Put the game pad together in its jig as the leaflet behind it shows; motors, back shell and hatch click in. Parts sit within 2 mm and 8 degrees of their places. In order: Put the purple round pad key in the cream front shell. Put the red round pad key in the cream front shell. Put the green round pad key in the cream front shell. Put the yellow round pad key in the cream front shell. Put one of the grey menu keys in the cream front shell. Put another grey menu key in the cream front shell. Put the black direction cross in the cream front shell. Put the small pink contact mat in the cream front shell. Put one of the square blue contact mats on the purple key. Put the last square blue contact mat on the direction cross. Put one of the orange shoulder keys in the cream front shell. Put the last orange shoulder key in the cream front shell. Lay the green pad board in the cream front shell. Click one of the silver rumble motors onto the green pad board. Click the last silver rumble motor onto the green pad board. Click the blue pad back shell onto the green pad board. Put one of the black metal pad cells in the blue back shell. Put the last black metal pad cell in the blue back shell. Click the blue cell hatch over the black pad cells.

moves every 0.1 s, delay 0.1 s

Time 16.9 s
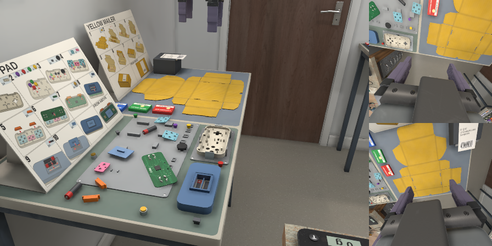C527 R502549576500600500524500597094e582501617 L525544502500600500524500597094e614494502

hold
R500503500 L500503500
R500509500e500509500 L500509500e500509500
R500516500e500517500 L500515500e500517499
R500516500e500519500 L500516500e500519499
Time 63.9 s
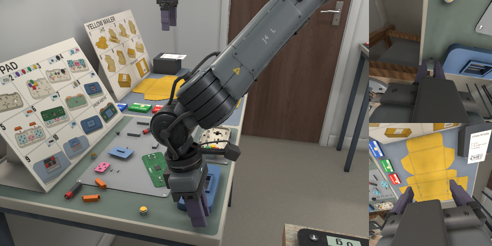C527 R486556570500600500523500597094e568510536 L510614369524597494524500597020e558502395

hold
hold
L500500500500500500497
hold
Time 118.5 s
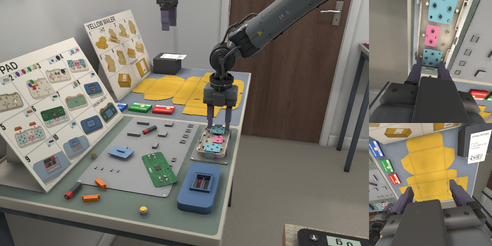C527 R486556570500600500523500597094e567511536 L528611464500600500403500524042e582498424

L500501500
hold
hold
L500500500500500500505
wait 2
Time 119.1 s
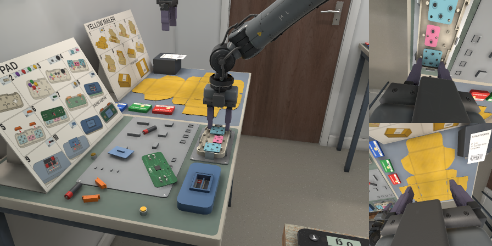C527 R486556570500600500523500597094e567511536 L528612464500600500403500525042e581498424

hold
hold
hold
L500497500
L499493500
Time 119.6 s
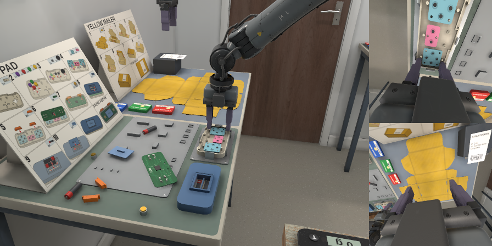C527 R486556570500600500523500597094e567511536 L528611465500600500403500524047e582498424

L497490497500501500500
L493489493500502500500
L484491485500504500500
L474495477500505500500
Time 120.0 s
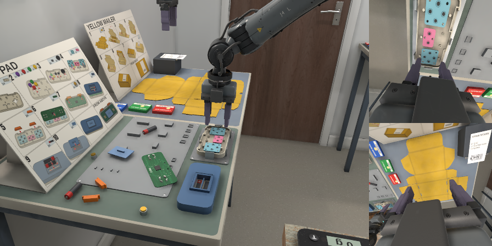C527 R486556570500600500523500597094e567511536 L525607462500600500404500527047e583497422

L465498471500507500500
L461499467500508500500
L458499465500508500500
L459500465500508500500e480509495
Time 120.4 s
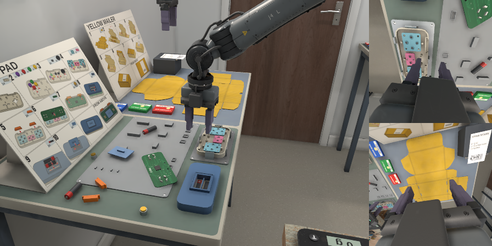C527 R486556570500600500523500597094e567511536 L507606447500600500408500539047e576501418

L459500466500509500500
L459500465500509500500
L459500465500508500500
L459500466500508500500
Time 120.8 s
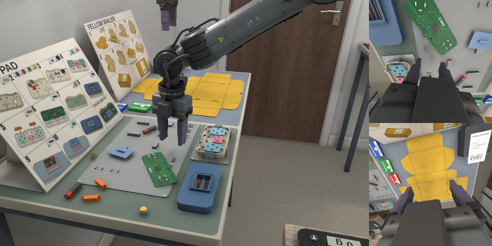C527 R486556570500600500523500597094e568510536 L489606431500600500414500551047e566505417

L460500465500508500500
L459500465500508500500
L459500465500509500500
L459500466500509500500
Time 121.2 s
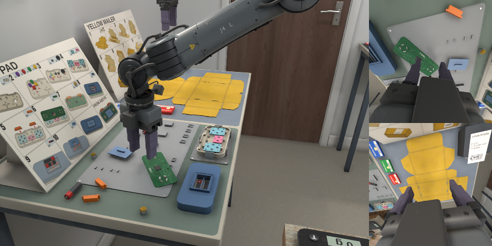C527 R486556570500600500523500597094e568510536 L473606418500600500420500560047e554509417

L461500466500508500500
L463500468500507500500
L469501474499506500500
L477502481499505500500
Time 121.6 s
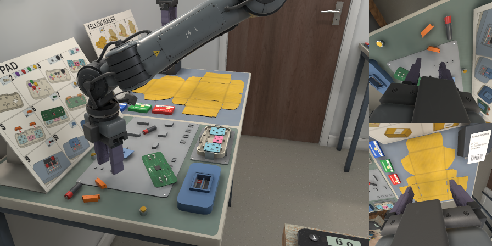C527 R486556570500600500523500597094e568510536 L456607403500600500428500569047e536510412

L488504490500503500500
L496504496
L500503499
hold
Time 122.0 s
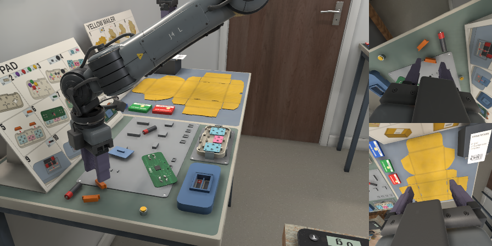C527 R486556570500600500523500597094e568510536 L451608399500600500431500572047e528509409

L499500500
hold
hold
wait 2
L500504501
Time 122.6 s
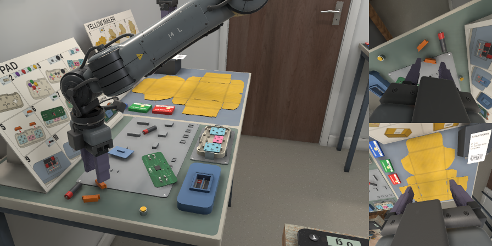C527 R486556570500600500523500597094e568510536 L451608399500600500431500572047e528509409

L500508501
L500510500
L500510500
L500509500
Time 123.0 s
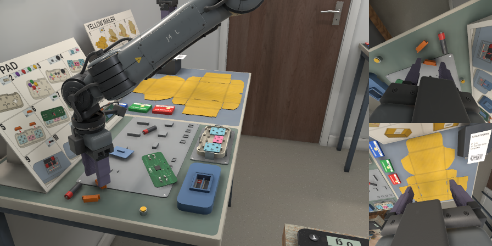C527 R486556570500600500523500597094e568510536 L451612399500600500431500572047e525508409

L500507500
L500505500
L500503500
L500501500
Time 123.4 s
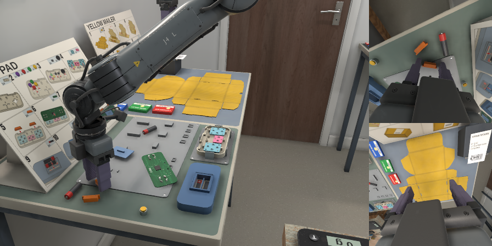C527 R486556570500600500523500597094e568510536 L451615399500600500431500572047e523508409

hold
L501500500500500500494
hold
hold
hold
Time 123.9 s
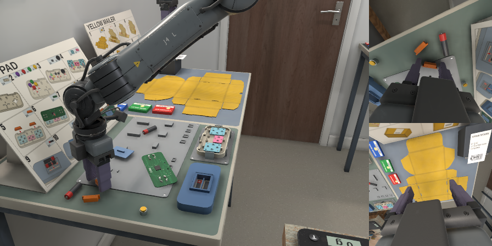C527 R486556570500600500523500597094e568510536 L451615399500600500431500572047e524508409

hold
L500500500500500500494
hold
L500500500500500500494
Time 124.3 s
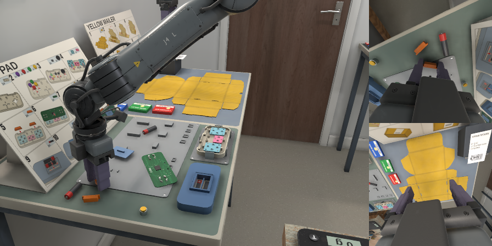C527 R486556570500600500523500597094e568510536 L451615399500600500431500572037e524508409

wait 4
L500497500
L500492500e506501496
L501487501e510501497
L503484501500501500500
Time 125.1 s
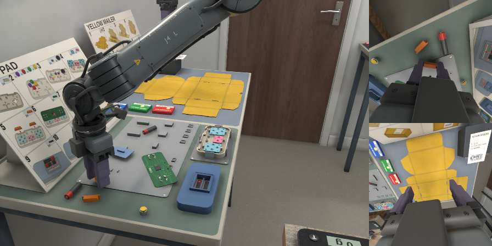C527 R486556570500600500523500597094e567511536 L451612399500600500431500572037e525508408

L511485508500505500500
L520487514499510499500
L530492521499514499500
L537496526499518499500
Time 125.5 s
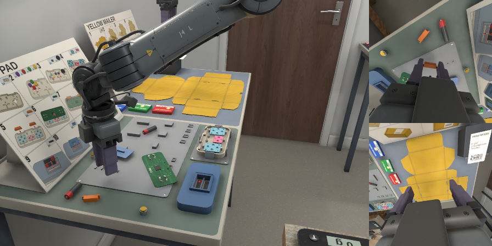C527 R486556570500600500523500597094e567511536 L460606405501600499441501581037e538509408

L542499528498520499500
L543500529498521499500
L542500529498521499500
L542500529498521499500
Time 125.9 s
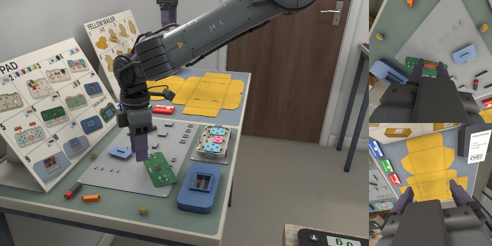C527 R486556570500600500523500597094e567511536 L476605417501600495466505594037e550507404

L542500530499520499500
L542501530499520499500
L541501530498521500500
L540500528498520500500
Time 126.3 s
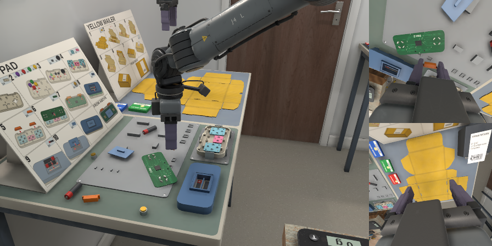C527 R486556570500600500523500597094e567511536 L495605430500600492498508600037e558502394

L537501524498517500500
L529503520499514500500
L518504513499509500500
L508505506500504500500
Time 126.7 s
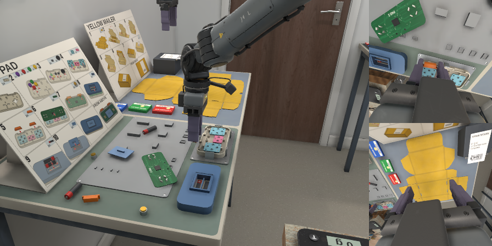C527 R486556570500600500523500597094e567511536 L509606440498599490522510597037e554499386

L503505502
L501505501
L500504501
hold
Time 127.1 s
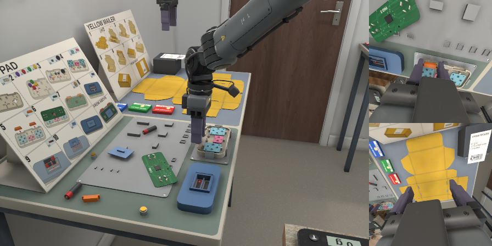C527 R486556570500600500523500597094e567511536 L511608441497599490524510597037e553499386

L500501500
L500501500
hold
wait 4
L500501499500501500500
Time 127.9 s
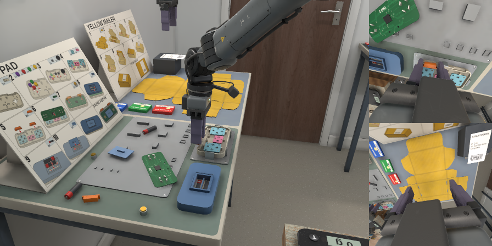C527 R486556570500600500523500597094e567511536 L511609441497599490523510597037e553500387

L500502499e496500499
L500502499e496500499
L499502500
L500502501
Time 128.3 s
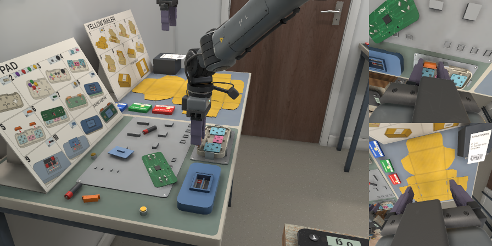C527 R486556570500600500523500597094e567510536 L511610441497599490524510596037e552500386

hold
L500501501502500499500
L500502500505500498500
L501503499506500498500
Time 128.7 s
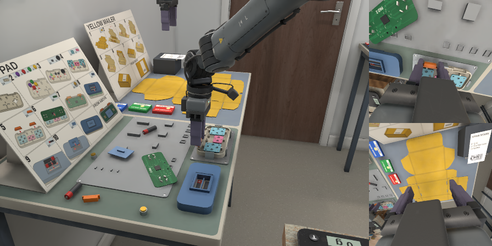C527 R486556570500600500523500597094e568510536 L511610441498600492524508597037e552500387

L500503499506500499500
L500503499504500499500
L500502499502500499500
hold
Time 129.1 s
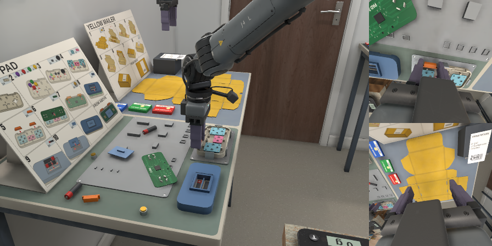C527 R486556570500600500523500597094e567510536 L511612440500600500524500597037e555499387

hold
L500500500500500500510
L500500500500500500504
hold
hold
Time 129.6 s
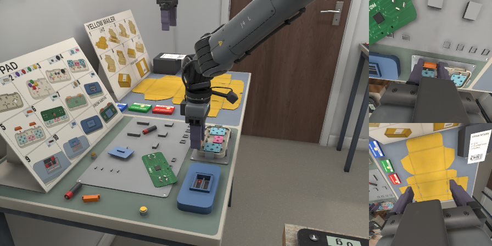C527 R486556570500600500523500597094e568510536 L511612440501600500525500597045e555499387

hold
hold
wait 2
L500497500
L500494500
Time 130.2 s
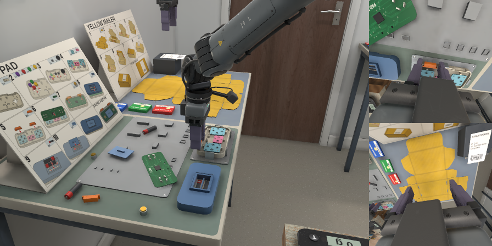C527 R486556570500600500523500597094e568510536 L511611441500600500524500597041e555499387

L498492498500498500500
L494491495500494500500
L486492488500487500500
L477496480500479500506
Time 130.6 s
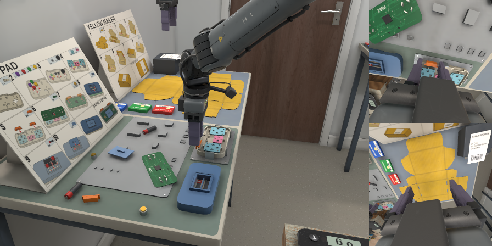C527 R486556570500600500523500597094e567510536 L507608438500600500514500599041e558498387

L469498473500473500500
L465500469500468500500
L463500467500466500500
L462500467499466500500
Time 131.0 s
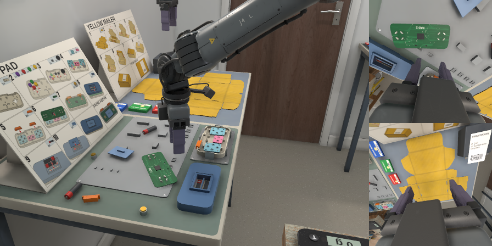C527 R486556570500600500523500597094e568510536 L493607425500600501468499595047e561502397

L462500467499466500500
L462500467500466501500
L463500466500466501500e475511518
L463499466499466500500
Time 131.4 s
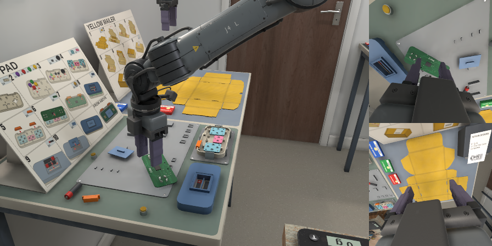C527 R486556570500600500523500597094e568510536 L478607412500600501428499570047e556506406

L462499467499466500500
L462500468500466500500
L464500468499467500500
L465499469499469500500
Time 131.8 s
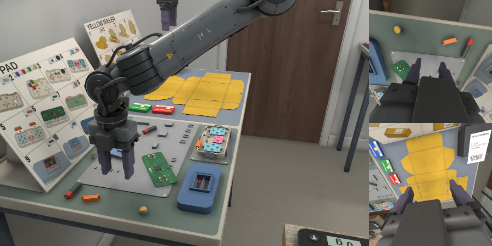C527 R486556570500600500523500597094e568511536 L461607397500600501403500524047e540510412

L472501475499475500500
L479502481499481500500
L489504489499489500500
L495504495500496500500
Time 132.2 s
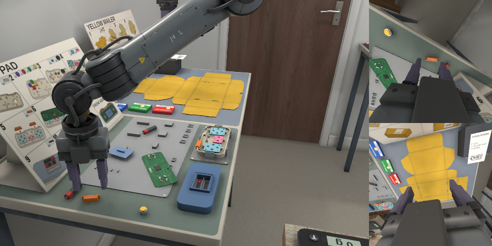C527 R486556570500600500523500597094e568511536 L450608387500600500401500489047e525509413

L499503499
hold
hold
hold
hold
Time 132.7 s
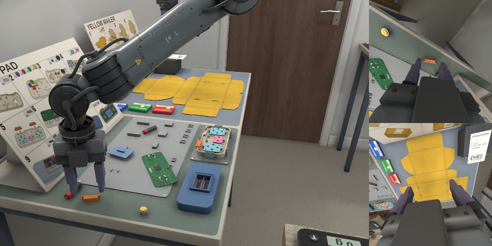C527 R486556570500600500523500597094e567511536 L449609386500600500401500487047e523509412

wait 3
L500504500
L500508500
L500509501
L500510501
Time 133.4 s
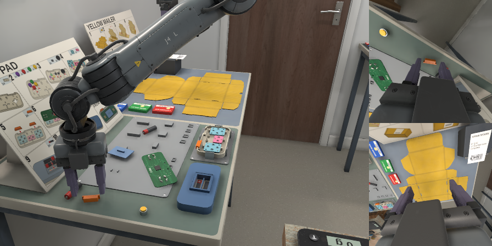C527 R486556570500600500523500597094e567511536 L450611386500600500401501487047e521509412

L500509501
L499507500
L500505499
L500503499
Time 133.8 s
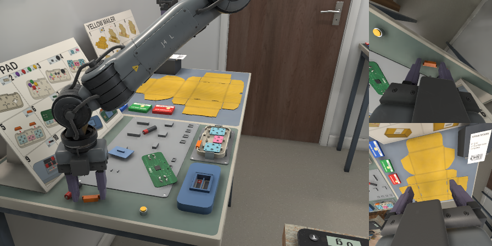C527 R486556570500600500523500597094e567511536 L449615387500600500401500487047e519508411

hold
hold
L500500501500500500494
hold
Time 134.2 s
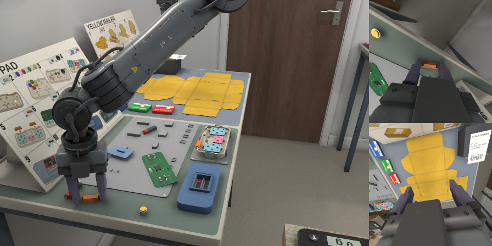C527 R486556570500600500523500597094e567511536 L449616387500600500401500487047e518508411

hold
L500500500500500500494
hold
L500500500500500500494
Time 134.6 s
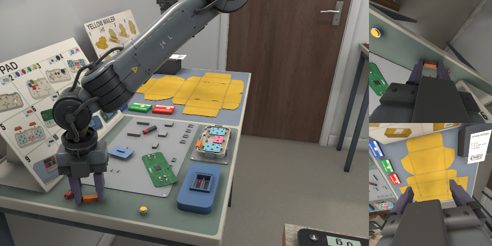C527 R486556570500600500523500597094e567511536 L449616387500600500401500487038e518508411

hold
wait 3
L500496500
L500492500
L501487500
